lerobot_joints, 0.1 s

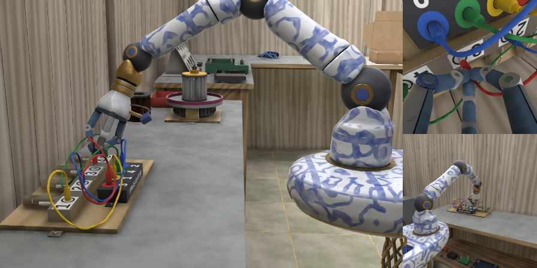R joints 22 47 23 79 13 39 -63, 698 9 91, 36 36 -86, 61 61 51, 1, tips 0 -8 144, 8 3 144, -8 3 145. Torso joints 534. Base. Camera 353 1152 441, 7 -96 -26, -100 -8 0
{"j1.pos": 22.3, "j2.pos": 47.1, "j3.pos": 22.5, "j4.pos": 78.5, "j5.pos": 12.9, "j6.pos": 38.7, "j7.pos": -63.0, "grip.pos": 1, "thumb_x.pos": 0.0, "thumb_y.pos": -7.7, "thumb_z.pos": 143.5, "index_x.pos": 8.4, "index_y.pos": 2.7, "index_z.pos": 144.1, "middle_x.pos": -8.2, "middle_y.pos": 3.0, "middle_z.pos": 144.6, "t1.pos": 534.4, "forward.pos": 0.0, "left.pos": 0.0, "turn_left.pos": 0.0}

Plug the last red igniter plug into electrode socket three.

{"j1.pos": 22.3, "j2.pos": 47.4, "j3.pos": 22.5, "j4.pos": 78.8, "j5.pos": 12.8, "j6.pos": 38.2, "j7.pos": -63.2, "grip.pos": 0, "thumb_x.pos": 0.0, "thumb_y.pos": -6.3, "thumb_z.pos": 143.1, "index_x.pos": 1.9, "index_y.pos": 1.2, "index_z.pos": 141.6, "middle_x.pos": -1.4, "middle_y.pos": 0.7, "middle_z.pos": 141.6, "t1.pos": 534.3, "forward.pos": -0.1, "left.pos": 0.0, "turn_left.pos": 0.0}
